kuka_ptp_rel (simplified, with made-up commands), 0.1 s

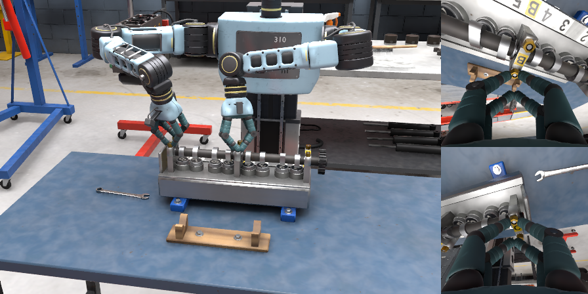R joints 97 67 -99 118 106 -93 155, 356 -243 988, -29 8 -96, -24 -97 -1, 8, tips 18 -13 131, 19 12 131, -19 6 128, -19 -7 128. L joints 100 5 -99 105 -98 88 -148, 386 -48 988, 28 11 -95, -36 93 0, 8, tips 19 12 130, 19 -12 131, -19 -7 128, -19 5 128. Torso joints 721. Base. Camera 1542 127 1516, -89 -17 -41, -19 98 -1

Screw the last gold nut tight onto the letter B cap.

R: GRIP(0.0)
R: SET_thumb({thumb_x 0.0, thumb_y -2.0, thumb_z 1.1})
R: SET_index({index_x 0.0, index_y 2.4, index_z 1.5})
L: PTP_REL {A1 -0.15, A2 -0.45, A3 0.13, A4 -0.85, A5 0.71, A6 0.80, A7 2.57}
L: GRIP(0.0)
L: SET_index({index_x 0.0, index_y -2.3, index_z 1.3})
L: SET_middle({middle_x 0.0, middle_y -1.6, middle_z 0.5})
L: SET_ring({ring_x 0.0, ring_y 1.5, ring_z 0.8})
